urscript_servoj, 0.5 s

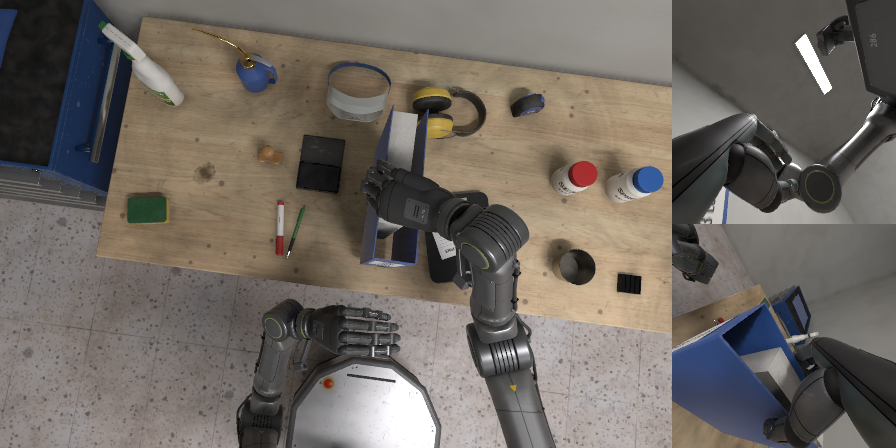R joints 75 -5 79 32 -102 -54, 748 101 327, 49 -1 -87, 0 100 -1, 66, tips 19 14 148, 26 98 149, 5 99 149, -14 98 145, -32 99 130. L joints 11 9 118 127 -60 -65, 463 76 252, 7 -100 0, 3 0 -100, 24, tips 18 -35 148, 25 -76 150, 5 -77 149, -15 -77 145, -33 -79 130. Torso joints 756. Camera 569 208 1170, 12 0 -99, 13 -99 1
servoj([1.3028, -0.0886, 1.3790, 0.5639, -1.7833, -0.9416]) # right
rq_move(107) # right
set_thumb([0.019, 0.014, 0.148]) # right
set_index([0.026, 0.098, 0.149]) # right
set_middle([0.005, 0.099, 0.149]) # right
set_ring([-0.014, 0.098, 0.145]) # right
set_little([-0.032, 0.099, 0.130]) # right
servoj([0.1957, 0.1559, 2.0531, 2.2184, -1.0533, -1.1404]) # left
rq_move(202) # left
set_thumb([0.018, -0.035, 0.148]) # left
set_index([0.025, -0.076, 0.150]) # left
set_middle([0.005, -0.077, 0.149]) # left
set_ring([-0.015, -0.077, 0.145]) # left
set_little([-0.033, -0.079, 0.130]) # left
set_torso([0.756])

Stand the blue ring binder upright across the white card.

servoj([1.2643, 0.0512, 1.5199, 0.7582, -1.8917, -0.9303]) # right
rq_move(141) # right
set_thumb([0.016, 0.050, 0.140]) # right
set_index([0.025, 0.078, 0.146]) # right
set_middle([0.005, 0.088, 0.147]) # right
set_ring([-0.015, 0.094, 0.144]) # right
servoj([0.1945, 0.1543, 2.0546, 2.2166, -1.0541, -1.1398]) # left
rq_move(203) # left
set_index([0.025, -0.077, 0.150]) # left
